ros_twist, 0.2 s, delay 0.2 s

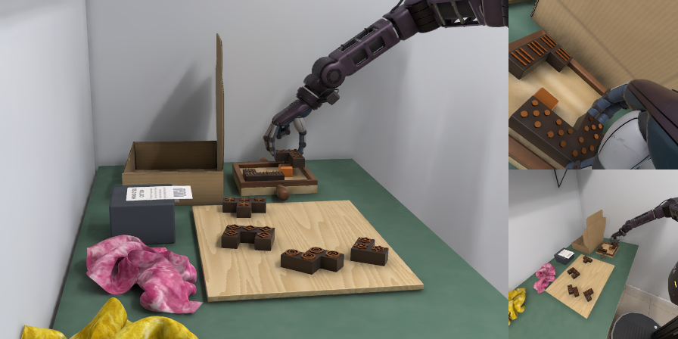R 461 -460 844, 0 1 -100, 100 1 0, 50, tips 13 7 105, 19 70 105, 5 70 105, -8 36 47, -18 35 43. Base. Camera 749 1040 1224, -14 -95 -27, -99 14 1

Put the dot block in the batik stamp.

twist: {linear: {x: -0.001, y: 0.000, z: -0.037}, angular: {x: 0.00, y: 0.00, z: 0.00}}
gripper: {position: 0.035}
thumb: {thumb_x: 0.000, thumb_y: 0.000, thumb_z: 0.000}
index: {index_x: 0.000, index_y: 0.000, index_z: 0.000}
middle: {middle_x: 0.000, middle_y: 0.000, middle_z: 0.000}
ring: {ring_x: 0.000, ring_y: 0.000, ring_z: 0.000}
little: {little_x: 0.000, little_y: 0.000, little_z: 0.000}
cmd_vel: {linear: {x: 0.000, y: 0.000}, angular: {z: 0.00}}
